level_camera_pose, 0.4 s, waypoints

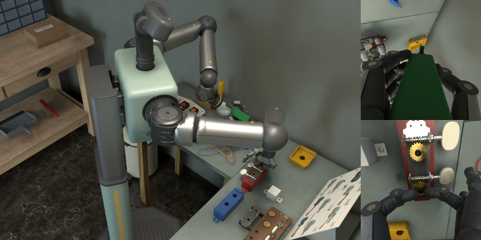R 394 1280 1153, -1 100 0, -75 -1 66, 9, tips 0 -15 129, 23 78 145, 0 12 131, -23 78 145. L 309 1132 1313, 80 60 -1, 41 -53 74, 36, tips 0 27 144, 23 -24 146, 0 -27 146, -23 -24 146. Base. Camera 1346, 1 66 75, 100 -2 0
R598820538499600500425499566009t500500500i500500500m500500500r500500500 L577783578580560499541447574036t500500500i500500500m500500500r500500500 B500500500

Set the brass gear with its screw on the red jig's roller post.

R599821538499600500425499566000t500505497m500491495 L577783578580561499541447574021t500470488i500516495m500520493r500516495
